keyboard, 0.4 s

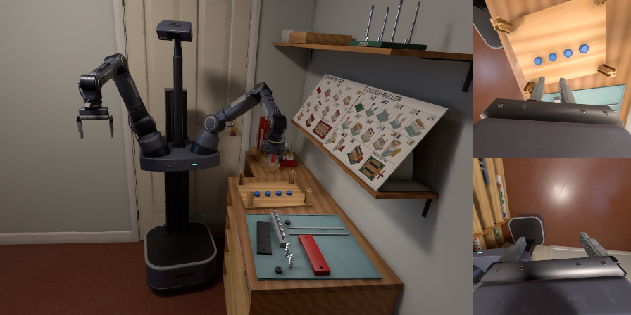R -587 423 1233, 0 100 0, -96 0 -29, 110. L 215 568 1359, -1 100 6, 99 2 -16, 29. Base. Camera 772, 2 37 93, 100 -7 0

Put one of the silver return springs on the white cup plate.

L> a4 f39 s108 k2 e8
